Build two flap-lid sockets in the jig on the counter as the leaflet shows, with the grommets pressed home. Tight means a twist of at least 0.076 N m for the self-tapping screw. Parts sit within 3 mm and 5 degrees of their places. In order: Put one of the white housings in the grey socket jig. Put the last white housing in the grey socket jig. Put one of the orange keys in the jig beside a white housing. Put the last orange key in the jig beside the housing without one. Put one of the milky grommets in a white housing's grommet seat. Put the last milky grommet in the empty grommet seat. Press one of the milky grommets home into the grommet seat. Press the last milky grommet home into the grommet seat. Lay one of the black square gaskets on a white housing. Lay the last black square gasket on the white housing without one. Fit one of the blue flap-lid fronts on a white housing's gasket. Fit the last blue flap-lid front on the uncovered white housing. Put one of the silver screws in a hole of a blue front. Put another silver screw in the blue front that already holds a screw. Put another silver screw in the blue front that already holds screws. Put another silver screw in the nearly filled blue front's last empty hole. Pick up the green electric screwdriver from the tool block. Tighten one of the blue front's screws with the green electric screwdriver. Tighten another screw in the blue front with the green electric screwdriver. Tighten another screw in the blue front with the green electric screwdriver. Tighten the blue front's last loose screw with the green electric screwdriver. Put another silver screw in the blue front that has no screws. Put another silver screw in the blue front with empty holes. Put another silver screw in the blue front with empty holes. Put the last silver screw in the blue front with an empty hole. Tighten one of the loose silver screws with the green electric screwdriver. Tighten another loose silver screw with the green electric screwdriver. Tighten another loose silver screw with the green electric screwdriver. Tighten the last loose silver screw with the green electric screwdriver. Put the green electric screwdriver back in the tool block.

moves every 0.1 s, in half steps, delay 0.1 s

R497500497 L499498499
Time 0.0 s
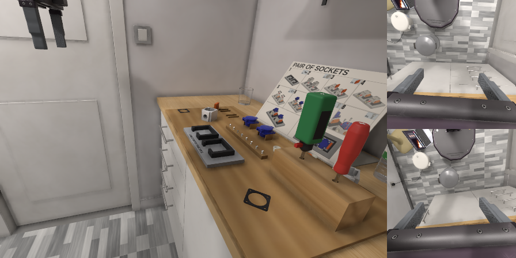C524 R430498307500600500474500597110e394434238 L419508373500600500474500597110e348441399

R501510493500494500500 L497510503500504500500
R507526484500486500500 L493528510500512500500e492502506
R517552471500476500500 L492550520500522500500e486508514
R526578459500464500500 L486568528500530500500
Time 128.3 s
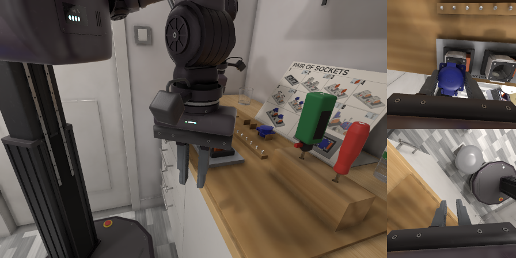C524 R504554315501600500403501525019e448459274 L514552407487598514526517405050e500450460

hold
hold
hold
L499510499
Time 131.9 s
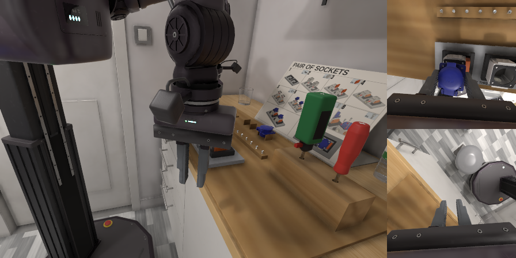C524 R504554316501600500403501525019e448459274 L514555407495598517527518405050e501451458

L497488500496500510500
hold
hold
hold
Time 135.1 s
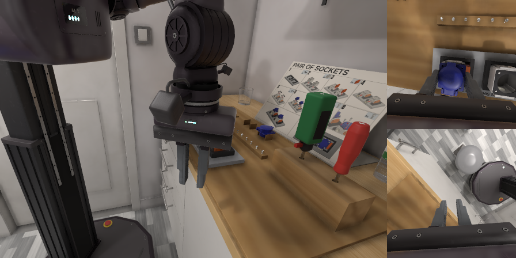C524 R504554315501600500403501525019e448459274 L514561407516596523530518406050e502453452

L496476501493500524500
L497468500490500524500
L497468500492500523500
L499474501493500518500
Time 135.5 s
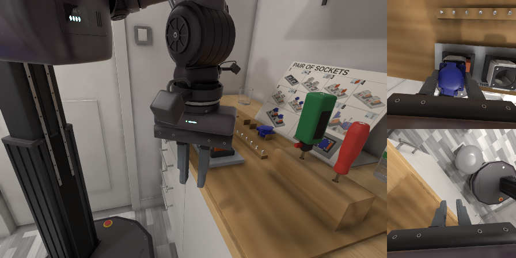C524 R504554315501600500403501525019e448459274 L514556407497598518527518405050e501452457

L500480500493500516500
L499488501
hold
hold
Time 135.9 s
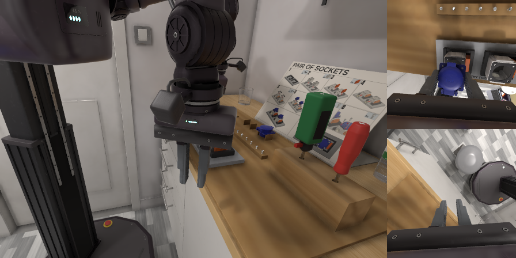C524 R504554315501600500403501525019e448459274 L514552407488598515525517405050e500451460

hold
L510502510496512499500
L524506518491528497500e496494510
L541512529487546493500e492492523
L557514539484560490500e488494538
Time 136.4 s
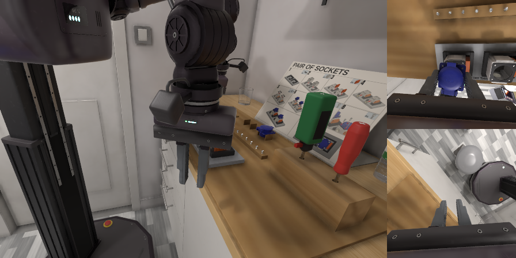C524 R504554315501600500403501525019e448459274 L517553409490599513515514402050e500450461

L561514543483566489500e487508548
L563512544484568488500e487520554
L561514543487568485500e487530554
L563514542490568482500e484534554
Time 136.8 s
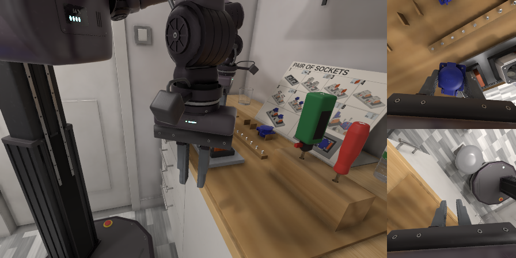C524 R504554315501600500403501525019e448459274 L531557417501600503467503406050e497451472

L563514542493570479500e484530545
L561514540494570477500e482528541
L561512540497568477500e485526533
L559512540500564477500e485526530
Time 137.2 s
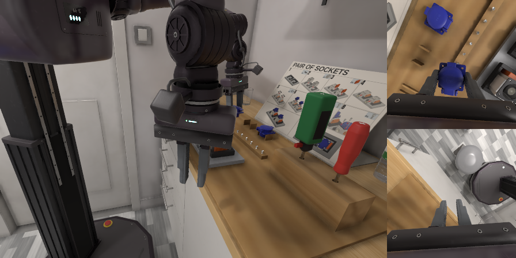C524 R504554316501600499403501525019e448459274 L545560426515599492424506435050e493458484

L546508530500550480500e488526524
L529506519500532486500
L513500510501516493500
hold
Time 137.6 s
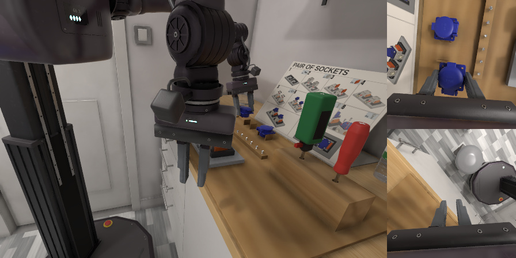C524 R504554316501600499403501525019e448459274 L556563433524596484407518468050e489462490

hold
hold
hold
hold
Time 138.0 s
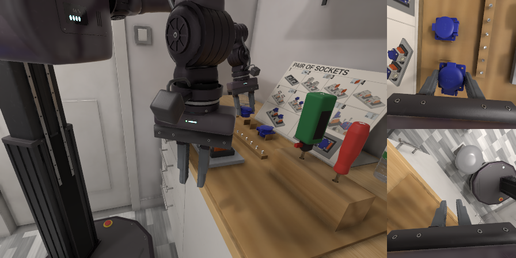C524 R504554316501600499403501525019e448459274 L557562433524596484407519470050e489462490

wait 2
L497498497
hold
L497498500
hold
L497506500
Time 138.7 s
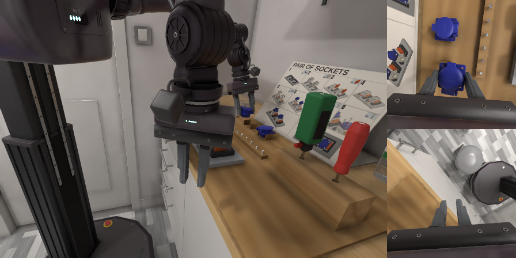C524 R504554316501600499403501525019e448459274 L557562433524596484407519470050e490462490

L499518501499500499500
L499530501
L499536501
L501532501499500499500
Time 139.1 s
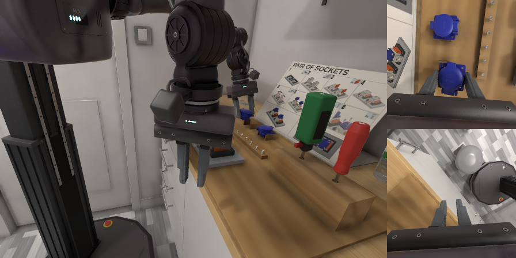C524 R504554316501600499403501525019e448459274 L557567433525595483407519470050e490464489

L506522503
L509510503
L511504505
L513498504
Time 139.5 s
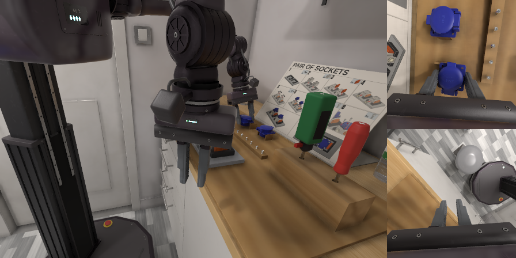C524 R504554316501600499403501525019e448459274 L558572434525595483407519470050e491467488

L513496504
L513498504
L514498505
L510498504
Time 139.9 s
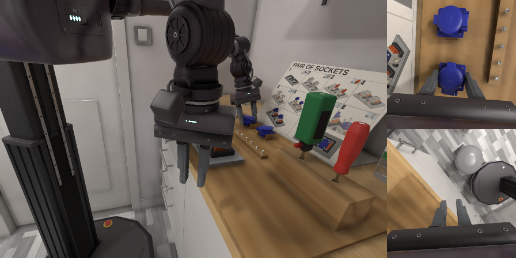C524 R504554316501600499403501525019e448459274 L562573435525595483407519470050e492468486

L506502503
L501502501
L499500501
hold
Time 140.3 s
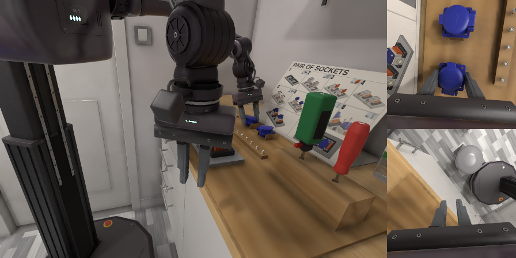C524 R504554316501600499403501525019e448459274 L564573435525595483407519470050e493468485

hold
L497498500500500500516
hold
hold
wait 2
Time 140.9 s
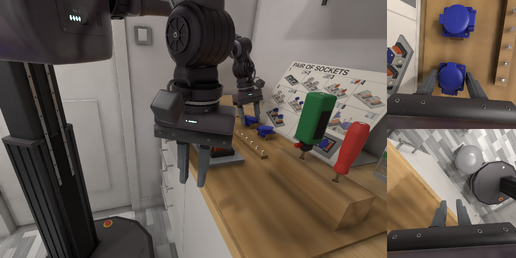C524 R504554316501600499403501525019e448459274 L564573435525595483407519470064e493468485

hold
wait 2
L497496500503500506500
L497494500507500513500
L497492500510500515500
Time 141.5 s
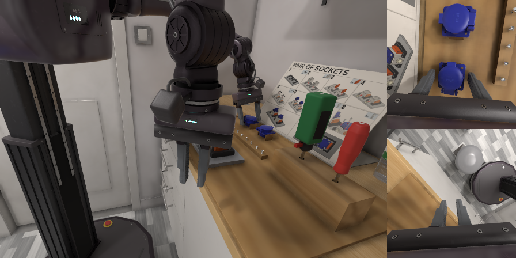C524 R504554316501600499403501525019e448459274 L564573436523596484406518470066e494468484

L497490500513498518500
L494488500514498520500e527508446
L494488500514498520500
L493492502512498517500
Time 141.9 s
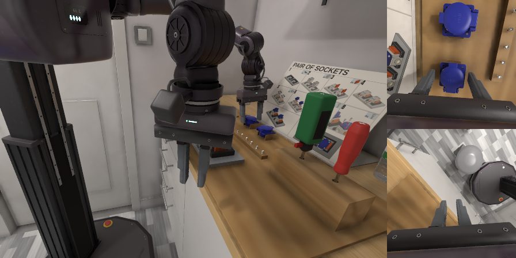C524 R504554316501600499403501525019e448459274 L564571436510599493405508470066e499467475

L497490500509500514500
hold
hold
L496498501
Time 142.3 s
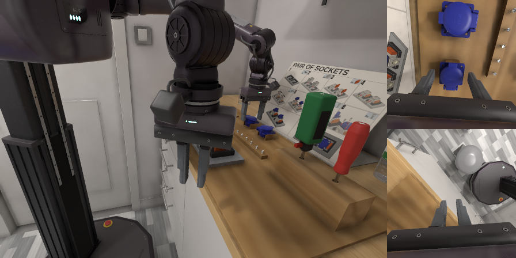C524 R504554315500600499403501525019e448459274 L564570436500600499405500470066e502468466

hold
hold
L497502500
L497506500
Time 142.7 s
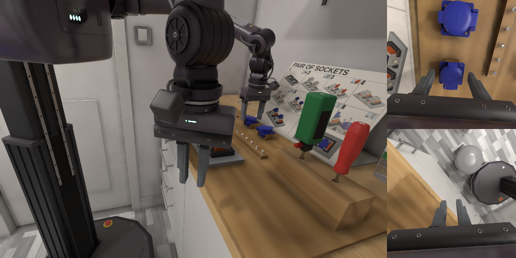C524 R504554316501600499403501525019e448459274 L564570436500600499405500470066e502468466

L496508501503498500500
L496506501
L496504501500500500500
hold
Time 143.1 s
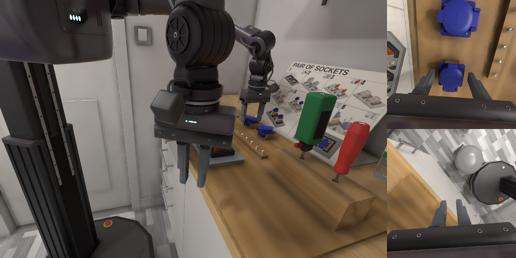C524 R504554316501600499403501525019e448459274 L564571436500600501405500469066e502469465

hold
L497498500500500500481
hold
hold
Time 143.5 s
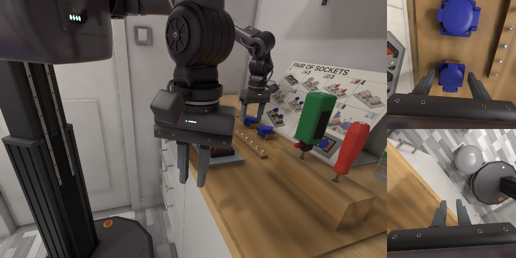C524 R504554316501600499403501525019e448459274 L564572436500600500405500469066e502469465

hold
hold
hold
hold
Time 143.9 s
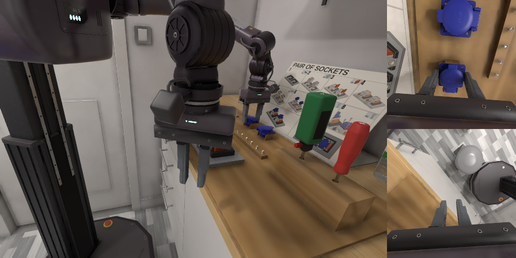C524 R504554316501600499403501525019e448459274 L564572436500600500405500469050e502469465

hold
L496476501500500500496
L496454501500498500500
L487442496499490501500
L472440486499478504500
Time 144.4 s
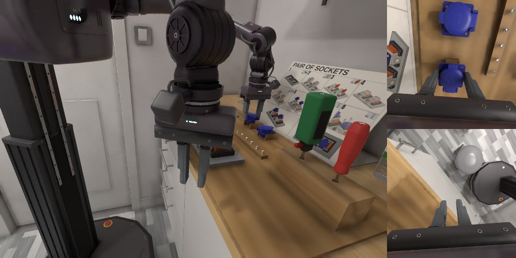C524 R504554316500600499403501525019e448459274 L564567436500600500405500469050e501466466

L452452472500458508500
L432470461499440513500
L422480454499432516500e496492507
L420482453500428517500e499488499
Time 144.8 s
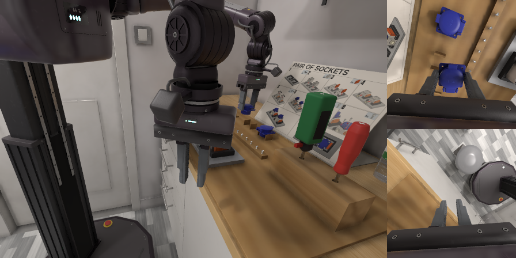C524 R504554316501600499403501525019e448459274 L554557430495600498419495441050e499462471

L419480452505428518500e499488499
L419480452506428517500e499482496
L419482452507428518500e500486494
L417482453509428520500e501492493
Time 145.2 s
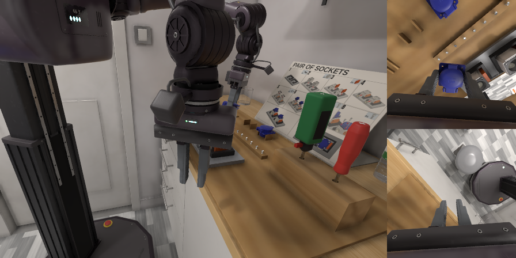C524 R504554316501600499403501525019e448459274 L536553419484599495464490407050e498458473

L422482454512430520500e501488493
L427482457512434520500e501492493
L442490468510450515500e503502494
L464500482506470508500e503506497
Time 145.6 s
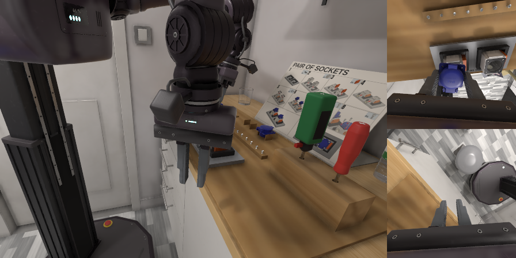C524 R504554316501600499403501525019e448459274 L519549409473596492517496402050e498456473

L483508492501486504500e504510496
L494510497
L499506501
L499502501500500500500
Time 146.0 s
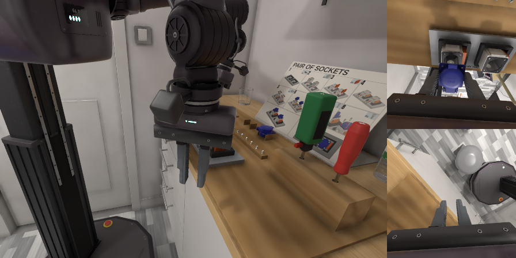C524 R504554316501600499403501525019e448459274 L514551406470595490531500405050e498458473

hold
hold
L497508503
L497520503
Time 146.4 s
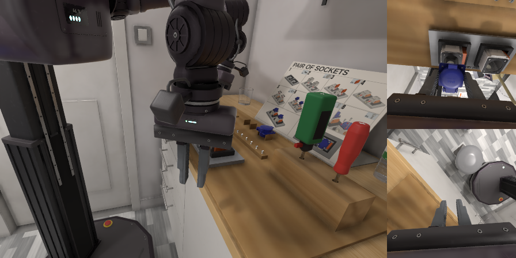C524 R504554316501600499403501525019e448459274 L514551407470595490531500405050e498458473

L499524501
L499524501499498499500
L499518501500498497500
L497510503501500496500
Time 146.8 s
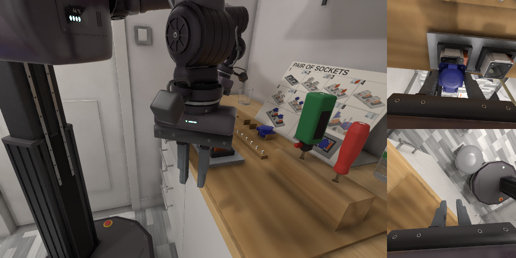C524 R504554315501600500403501525019e448459274 L514556407470595490532500405050e499461473

L500504503503500494500
L501502504501500493500
L500502503501500493500
L499500501503500491500
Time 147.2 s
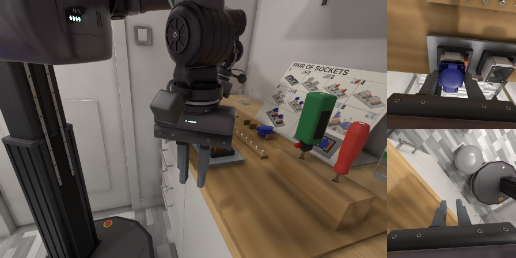C524 R504554315501600500403501525019e448459274 L515558407474596491532500405050e498461473

L499500501504500490500
L497500500503500491500
L496500499503500491500
L496500501503500491500
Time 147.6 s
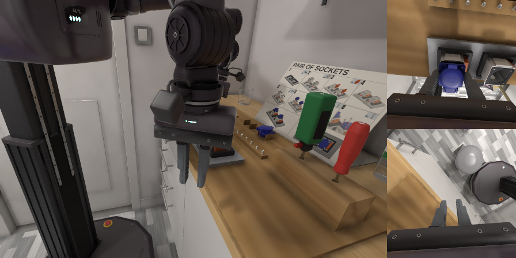C524 R504554315501600500403501525019e448459274 L515558407481598493532500405050e498461474

L496500501503500491500
L496500501504500490500
L497500500504500490500
L497500500503500491500
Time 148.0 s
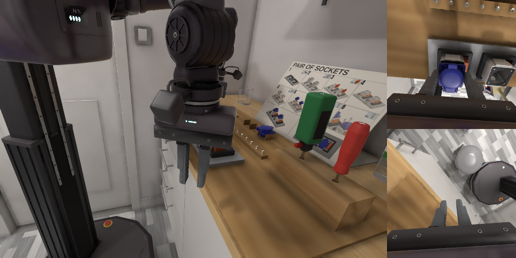C524 R504554316501600499403501525019e448459274 L515559407488599496532500405050e498460474

L497500500503500491500
L497500500503500491500
L496500501501500493500
L496500501501500496500
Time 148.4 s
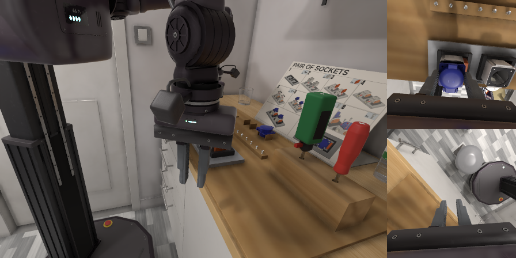C524 R504554315501600500403501525019e448459274 L514559407494600498532500405050e498460473

hold
hold
hold
L496504501501500496500
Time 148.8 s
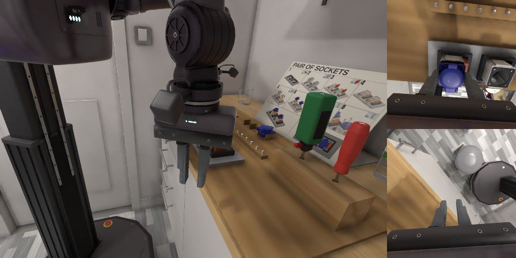C524 R504554315501600500403501525019e448459274 L514559407496600499532500405050e498460473

L494508500501500493500
L494512500500500494500
L496512501501500496500
L497508503
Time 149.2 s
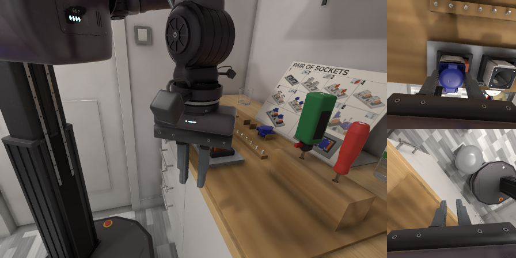C524 R504554315501600500403501525019e448459274 L514562407500600499532499405050e499460473

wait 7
L499498501
L499498501500500500512
hold
hold
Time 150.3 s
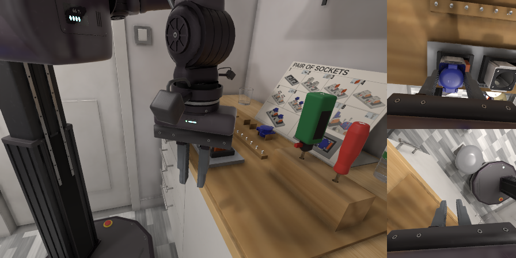C524 R504554315501600500403501525019e448459274 L514562407501600500532500405050e499461472

hold
hold
hold
L499478501
L500458503500500500504
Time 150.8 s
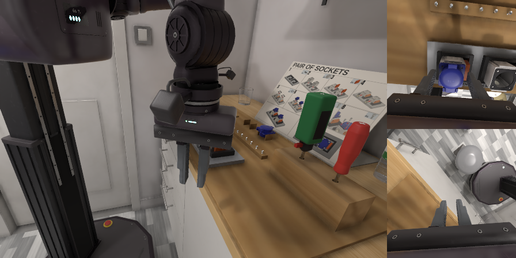C524 R504554315501600500403501525019e448459274 L514562407500600500532500405062e499461472

L509450503e494470500
L527452504
L558474506
L586502509
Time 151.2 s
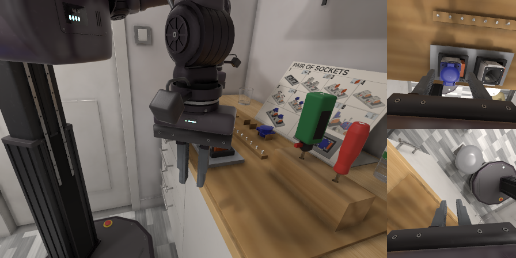C524 R504554316501600499403501525019e448459274 L519552408501600500532500405066e497455473

L603520511500502500500
L611524513
L612524514
L609522514e522522426
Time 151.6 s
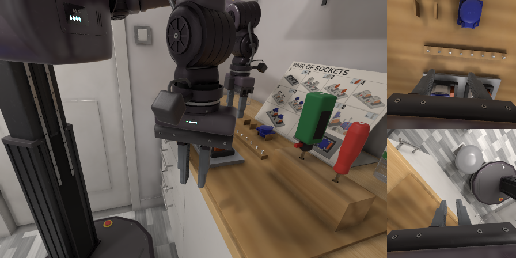C524 R504554316500600499403501525019e448459274 L542556410500600500531500405066e500458466

L602520513e519522418
L595518511500500500500e516532406
L578516509e511542408
L557512505500502497500e505544424
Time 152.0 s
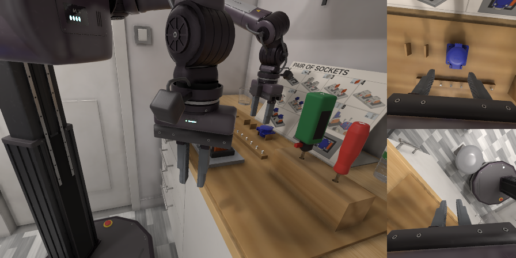C524 R504554315501600499403501525019e448459274 L565561412499600500531500405066e504463450

L530506504
L507500504
hold
L494498503
